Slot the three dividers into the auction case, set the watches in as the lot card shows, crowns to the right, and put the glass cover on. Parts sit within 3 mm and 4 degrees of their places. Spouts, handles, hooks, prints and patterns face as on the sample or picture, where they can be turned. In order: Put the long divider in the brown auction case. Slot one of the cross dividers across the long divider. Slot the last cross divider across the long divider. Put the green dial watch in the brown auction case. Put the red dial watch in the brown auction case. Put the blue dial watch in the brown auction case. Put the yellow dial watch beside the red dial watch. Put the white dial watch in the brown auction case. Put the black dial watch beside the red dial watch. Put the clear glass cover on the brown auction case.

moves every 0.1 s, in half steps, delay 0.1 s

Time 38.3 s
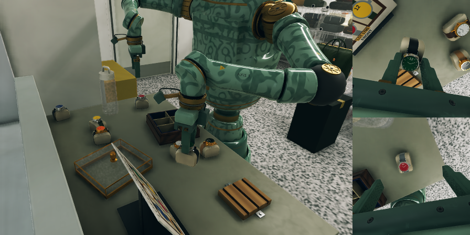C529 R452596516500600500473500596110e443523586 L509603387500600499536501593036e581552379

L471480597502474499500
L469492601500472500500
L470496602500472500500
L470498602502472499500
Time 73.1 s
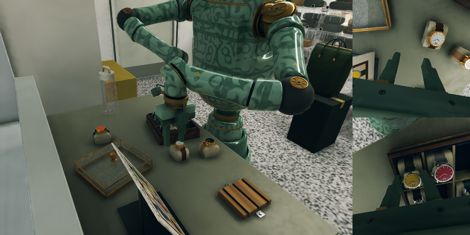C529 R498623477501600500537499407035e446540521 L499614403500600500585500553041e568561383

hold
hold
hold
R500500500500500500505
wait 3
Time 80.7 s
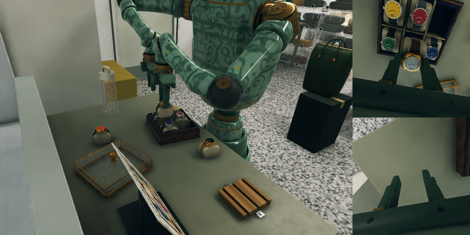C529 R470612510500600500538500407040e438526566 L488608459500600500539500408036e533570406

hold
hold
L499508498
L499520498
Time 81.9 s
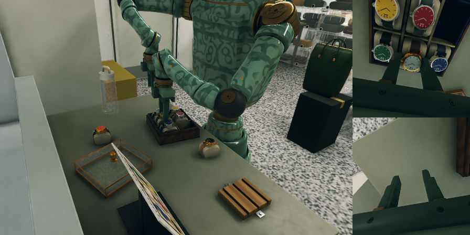C529 R470612510500600500538500407040e438526566 L488622459500600500538500408036e539580410

L500512500
hold
hold
hold
L503498500500500500505
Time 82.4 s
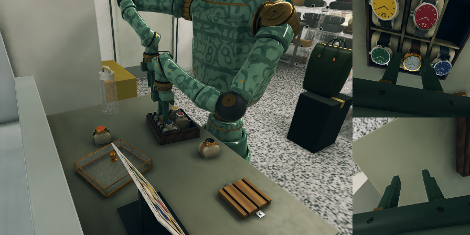C529 R470612510500600500538500407040e438526566 L488625459500600500538500408036e540583412

hold
L500500500
L500500500
hold
hold
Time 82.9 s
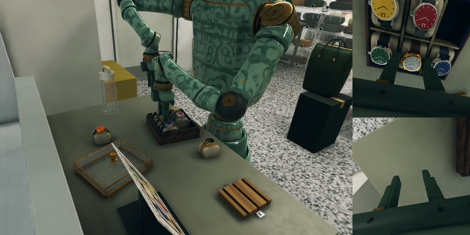C529 R470612510500600500538500407040e438526566 L488625459500600500538500408041e540583412

L500480500
L502462499498498501500
L509456492498484501500
L517460486498466504500
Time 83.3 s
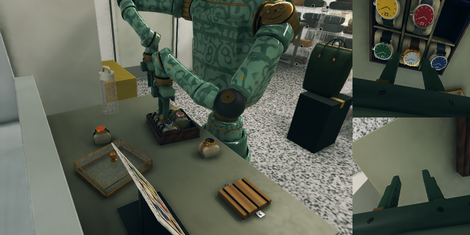C529 R470612510500600500538500407040e438526566 L488620459500600500540500409041e539580410

L519470482497456505500
L519482479497450505500e508480475
L518490478495448504500e512484480
L519494479495448504500
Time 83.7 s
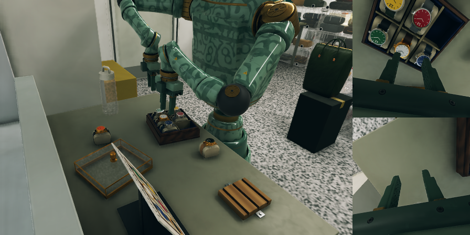C529 R470612510500600500538500407040e438526566 L492614455496600496569500427041e539574404

L519496479495448504500
L521498478495450504500
L521498478494450502500
L523500478493448501500e502480483
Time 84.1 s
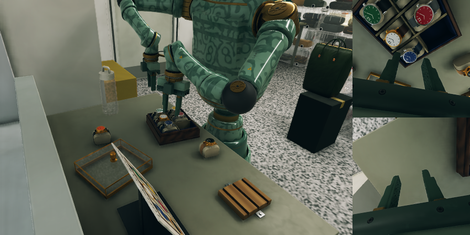C529 R470612510500600500538500407040e438526566 L496613450495599491591500458041e541570399

L522500477493448501500
L522500477493450501500
L522500479493450501500
L522500479493448501500
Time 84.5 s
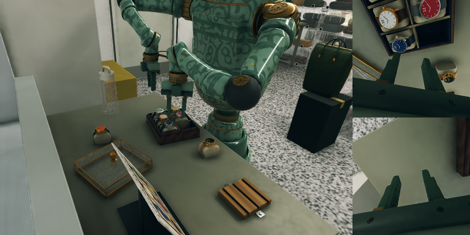C529 R470612510500600500538500407040e438526566 L501613445499599484600500496041e542565395

L523500478493448498500e500476487
L523500478493448498500e501478489
L525500480493448498500e503476487
L525500480493448498500e503476487
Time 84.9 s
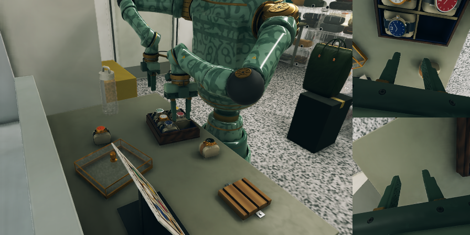C529 R470612510500600500538500407040e438526566 L505614440507598480594500534041e542559392

L525500480493448495500e504478489
L523500481495450494500
L523500481496450495500
L524500482496448495500
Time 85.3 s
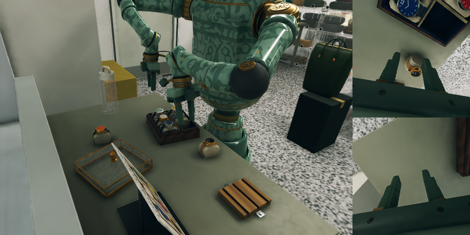C529 R470612510500600500538500407040e438526566 L511614436518596480574500567041e543555389

L524500482495450494500
L524500482495450494500
L523502484498450494500e523492487
L523502484498450494500e527496486
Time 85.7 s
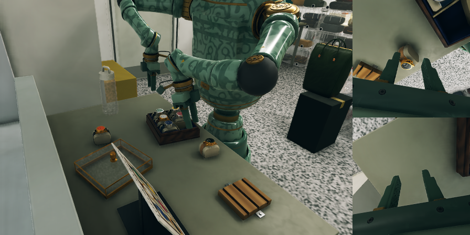C529 R470612510500600500538500407040e438526566 L516614432528595486543500590041e546550386

L524502485499448493500
L524500485499448493500
L521500485499450493500
L521500485499450493500
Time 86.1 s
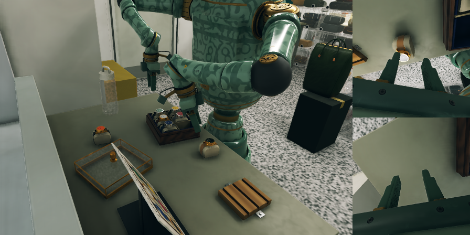C529 R470612510500600500538500407040e438526566 L521615428537593498506500600041e552549383

L523502484502450493500
L526502481502452493500
L525502480502464496500
L522502482500480497500
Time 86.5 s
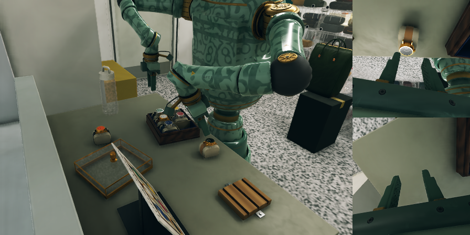C529 R470612510500600500538500407040e438526566 L526615424539591512470500595041e561547380

L514502489502492499500
hold
L501498502500500500500
L501498502
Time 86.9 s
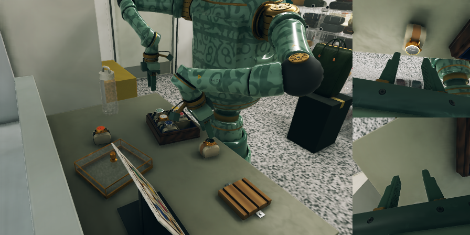C529 R470612510500600500538500407040e438526566 L528616422539591516464500593041e567546378

L501502502500500500509
L500518503
L501534507500502500500
L506540508
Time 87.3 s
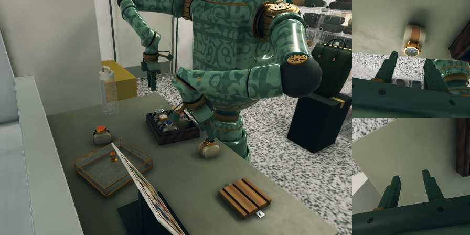C529 R470612510500600500538500407040e438526566 L528618423539591515464500593050e566547379

L514538507
L514530504e511524507
L511522504
L505512503
